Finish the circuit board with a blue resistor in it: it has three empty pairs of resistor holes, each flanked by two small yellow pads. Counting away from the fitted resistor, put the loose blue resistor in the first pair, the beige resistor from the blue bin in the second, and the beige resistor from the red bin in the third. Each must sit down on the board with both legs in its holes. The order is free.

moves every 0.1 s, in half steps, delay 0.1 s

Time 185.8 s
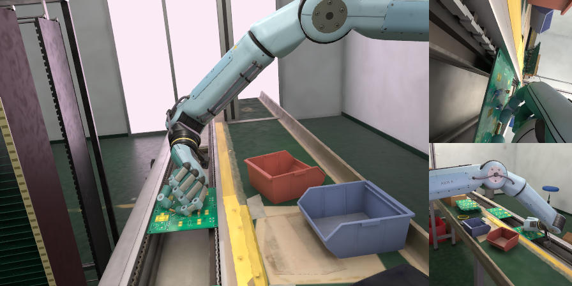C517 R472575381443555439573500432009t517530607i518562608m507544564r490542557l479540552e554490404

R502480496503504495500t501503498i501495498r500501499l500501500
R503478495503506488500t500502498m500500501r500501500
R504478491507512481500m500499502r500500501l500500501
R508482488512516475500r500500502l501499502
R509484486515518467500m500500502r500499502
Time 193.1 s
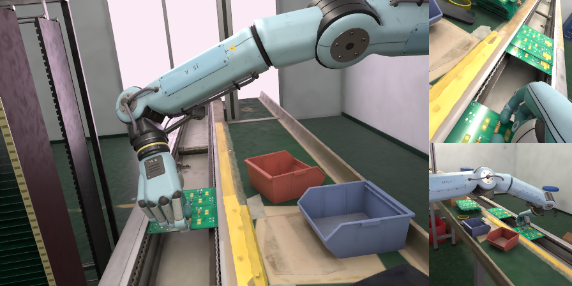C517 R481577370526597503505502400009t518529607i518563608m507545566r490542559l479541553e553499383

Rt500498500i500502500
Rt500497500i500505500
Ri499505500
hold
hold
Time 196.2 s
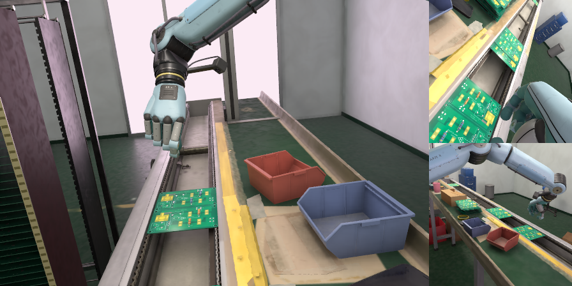C517 R477550395486599500501500400015t517526607i517567608m506544574r490540566l479539559e562465387

hold
hold
hold
hold
hold
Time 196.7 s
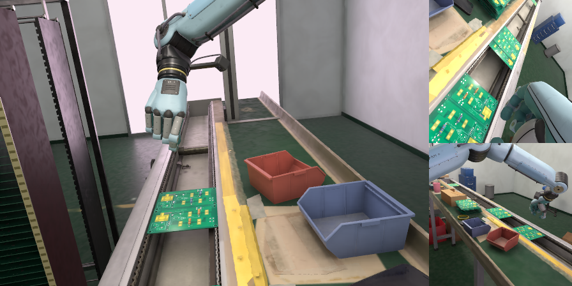C517 R476548397483598500501500400015t517526607i517567608m506544574r490540566l479539559e562464388

hold
hold
hold
hold
hold
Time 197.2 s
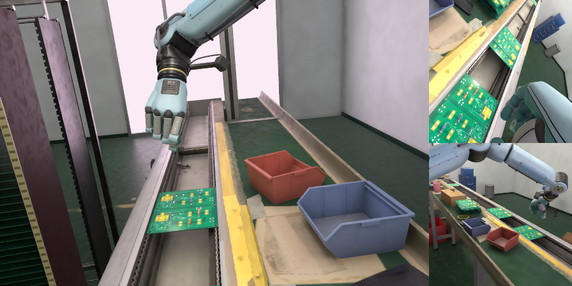C517 R476549397483599500501500400015t517526607i517567608m506544574r490540566l479539559e562464388

done
